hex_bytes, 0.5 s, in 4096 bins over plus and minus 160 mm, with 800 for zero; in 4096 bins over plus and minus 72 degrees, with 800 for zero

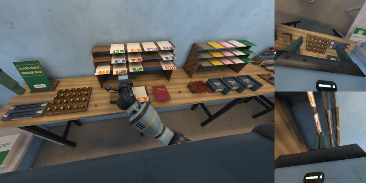R -86 349 450, -17 1 99, 0 -100 1, 1. L -407 201 170, 0 100 0, -99 0 -14, 110. Base. Head -8 49. Camera 1373, 0 76 65, 100 0 0

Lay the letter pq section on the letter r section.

6C485F529800800800FFF800800800800800800000800800800800800
